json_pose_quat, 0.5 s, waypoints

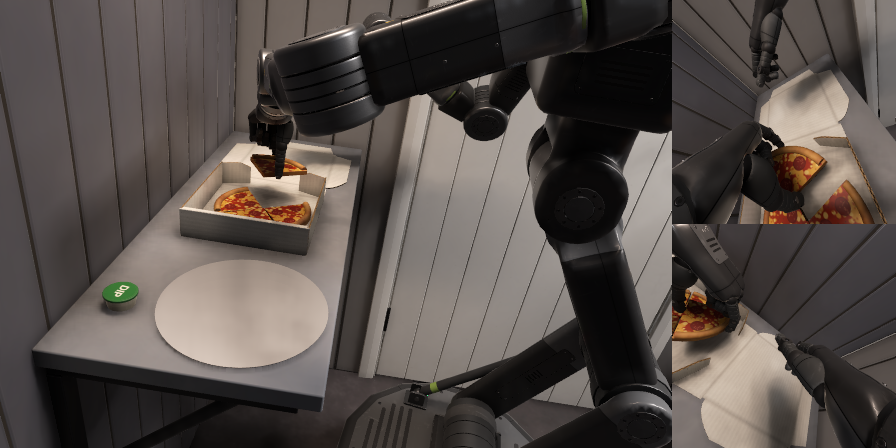R 457 -212 922, 0 0 -100, 98 18 0, 0, tips 65 96 80, 23 80 105, 5 84 111, -13 78 106, -32 69 91. L 479 -32 881, 0 -1 -100, -46 89 -1, 47, tips 14 -4 125, 15 -88 126, 6 -43 69, -10 -41 61, -22 -40 55. Base. Camera 161 826 1248, 19 -86 -47, -96 -27 12
{"right": {"position": [0.457, -0.212, 0.922], "rotation": [0.000, 0.638, 0.770, -0.001], "gripper": 0.000, "thumb": [0.065, 0.096, 0.080], "index": [0.023, 0.080, 0.105], "middle": [0.005, 0.084, 0.111], "ring": [-0.013, 0.078, 0.106], "little": [-0.032, 0.069, 0.091]}, "left": {"position": [0.479, -0.032, 0.881], "rotation": [0.001, 0.234, -0.972, 0.006], "gripper": 0.047, "thumb": [0.014, -0.004, 0.125], "index": [0.015, -0.088, 0.126], "middle": [0.006, -0.043, 0.069], "ring": [-0.010, -0.041, 0.061], "little": [-0.022, -0.040, 0.055]}, "base": [0.000, 0.000, 0.000]}

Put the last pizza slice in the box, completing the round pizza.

{"right": {"position": [0.456, -0.212, 0.922], "thumb": [0.064, 0.096, 0.079], "index": [0.023, 0.081, 0.105], "little": [-0.032, 0.069, 0.092]}, "left": {"position": [0.480, -0.038, 0.876], "rotation": [-0.002, 0.233, -0.973, 0.008], "gripper": 0.032, "thumb": [0.015, -0.008, 0.125], "index": [0.015, -0.083, 0.126], "little": [-0.021, -0.040, 0.054]}}
